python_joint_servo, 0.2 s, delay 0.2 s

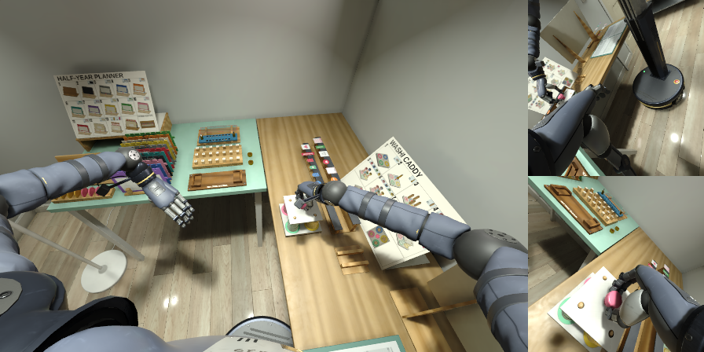R joints 58 25 -91 78 40 -39 39, 578 -43 123, -1 0 -100, 84 54 -1, 26, tips 15 24 124, 24 65 126, 6 65 125, -10 43 56, -22 42 50. L joints 54 68 -81 76 120 -76 -117, 409 408 170, 0 0 -100, 38 92 0, 96, tips 15 34 108, 21 -127 110, 4 -128 111, -12 -128 107, -30 -123 86. Torso joints 912. Base. Head 12 50. Camera 126 16 799, 63 13 -77, 21 -98 0
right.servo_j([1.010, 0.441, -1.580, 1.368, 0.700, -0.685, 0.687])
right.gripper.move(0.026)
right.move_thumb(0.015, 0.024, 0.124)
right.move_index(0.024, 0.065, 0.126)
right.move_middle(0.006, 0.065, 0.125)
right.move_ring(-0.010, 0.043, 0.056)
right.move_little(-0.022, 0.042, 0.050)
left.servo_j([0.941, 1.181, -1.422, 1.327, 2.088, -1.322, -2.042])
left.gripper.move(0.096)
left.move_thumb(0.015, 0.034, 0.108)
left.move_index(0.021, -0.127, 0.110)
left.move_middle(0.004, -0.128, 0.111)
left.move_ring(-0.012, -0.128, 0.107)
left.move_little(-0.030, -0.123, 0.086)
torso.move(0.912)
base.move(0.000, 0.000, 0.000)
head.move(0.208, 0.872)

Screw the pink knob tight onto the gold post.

right.servo_j([0.858, 0.277, -1.392, 1.358, 0.263, -1.252, 1.428])
right.gripper.move(0.011)
right.move_thumb(0.018, 0.043, 0.119)
right.move_index(0.022, 0.054, 0.122)
right.move_middle(0.006, 0.054, 0.121)
right.move_ring(-0.010, 0.044, 0.056)
right.move_little(-0.021, 0.041, 0.051)
left.servo_j([0.942, 1.179, -1.421, 1.323, 2.089, -1.324, -2.044])
left.move_thumb(0.015, 0.034, 0.109)
left.move_ring(-0.012, -0.129, 0.107)
left.move_little(-0.029, -0.123, 0.087)
